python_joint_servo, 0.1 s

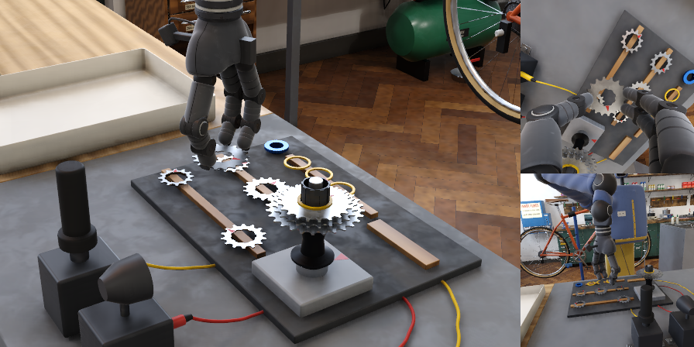R joints 116 38 -127 87 -70 21 -66, 864 -356 132, 0 1 -100, -93 -37 0, 48, tips 0 -35 177, 15 35 178, -15 35 178. Torso joints 680. Camera 1470 461 630, -56 -68 -47, -78 63 1
arm.servo_j([2.026, 0.664, -2.220, 1.520, -1.229, 0.369, -1.147])
arm.gripper.move(0.048)
arm.move_thumb(0.000, -0.035, 0.177)
arm.move_index(0.015, 0.035, 0.178)
arm.move_middle(-0.015, 0.035, 0.178)
torso.move(0.680)

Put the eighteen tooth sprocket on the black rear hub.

arm.servo_j([2.072, 0.595, -2.218, 1.528, -1.246, 0.421, -1.382])
arm.gripper.move(0.033)
arm.move_thumb(0.000, -0.023, 0.174)
arm.move_index(0.015, 0.025, 0.176)
arm.move_middle(-0.015, 0.025, 0.176)
